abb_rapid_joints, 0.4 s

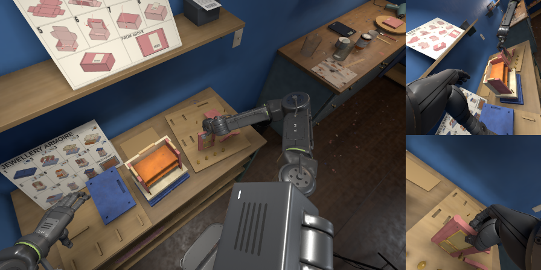R joints 87 69 -116 114 34 -59 92, 491 -339 201, 0 0 -100, 92 -39 0, 6, tips 12 27 104, 19 46 105, 5 46 105, -8 33 50, -17 32 46. L joints 138 83 -123 119 121 -54 -24, 439 251 473, 12 -17 -98, -55 81 -21, 81, tips 13 23 96, 18 -101 97, 3 -102 98, -11 -102 95, -24 -98 78. Torso joints 912. Base. Camera 148 103 1069, 34 -41 -85, -73 -68 4
T_ROB_R: MoveAbsJ [86.8,69.4,-116.0,114.5,34.2,-58.9,92.3], vmax, fine, tool0;
T_ROB_R: g_MoveTo 5.8;
T_ROB_R: Set_thumb [12.5,27.3,103.9];
T_ROB_R: Set_index [19.3,45.8,105.2];
T_ROB_R: Set_middle [4.8,45.5,104.8];
T_ROB_R: Set_ring [-7.9,33.4,49.6];
T_ROB_R: Set_little [-16.9,31.7,45.5];
T_ROB_L: MoveAbsJ [138.0,82.6,-122.8,119.1,120.5,-54.2,-24.3], vmax, fine, tool0;
T_ROB_L: g_MoveTo 80.6;
T_ROB_L: Set_thumb [12.9,22.7,96.1];
T_ROB_L: Set_index [17.8,-100.8,97.1];
T_ROB_L: Set_middle [3.4,-101.8,97.8];
T_ROB_L: Set_ring [-10.5,-101.8,95.2];
T_ROB_L: Set_little [-23.5,-97.9,77.9];
Set_torso [911.6];
Set_base [0.0,0.0,0.0];

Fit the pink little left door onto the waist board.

T_ROB_R: MoveAbsJ [92.5,70.2,-111.9,127.4,39.6,-71.1,91.9], vmax, fine, tool0;
T_ROB_R: g_MoveTo 0.0;
T_ROB_R: Set_thumb [17.4,62.1,84.6];
T_ROB_R: Set_index [15.9,27.8,96.1];
T_ROB_R: Set_middle [3.9,28.6,94.7];
T_ROB_R: Set_ring [-8.0,33.6,49.1];
T_ROB_R: Set_little [-16.5,31.7,45.8];
T_ROB_L: MoveAbsJ [137.9,82.6,-122.8,119.1,120.5,-54.2,-24.4], vmax, fine, tool0;
T_ROB_L: Set_thumb [12.9,22.6,96.6];
T_ROB_L: Set_index [17.8,-100.7,97.1];
T_ROB_L: Set_little [-23.9,-98.0,77.4];
Set_base [0.0,-0.1,0.0];
